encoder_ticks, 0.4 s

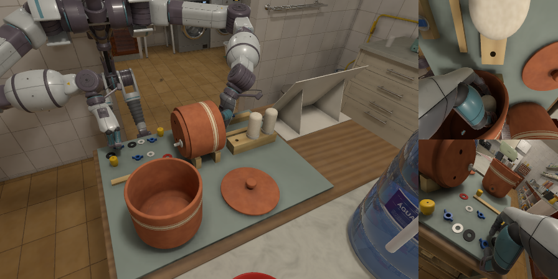R joints 88 46 -82 132 31 -87 81, 587 -73 39, 1 0 -100, 100 5 1, 20, tips 24 30 133, 25 86 136, 9 55 92. L joints 112 64 -101 96 126 -46 140, 776 249 122, 49 -86 -17, 30 -1 95, 42, tips 21 -27 153, 30 -88 154, 6 -90 154. Torso joints 462. Base. Camera 1372 -52 656, -68 35 -64, 44 90 2
3052,2577,1111,3546,2404,1060,2966,20,24,30,133,25,86,136,9,55,92,3319,2776,894,3142,3486,1525,3643,42,21,-27,153,30,-88,154,6,-90,154,462,0,0,2048

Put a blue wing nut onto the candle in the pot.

3043,2575,1106,3539,2392,1068,2967,20,24,30,133,25,86,136,9,55,93,3318,2776,894,3142,3487,1525,3642,27,23,-56,145,28,-69,149,7,-79,151,463,0,0,2048
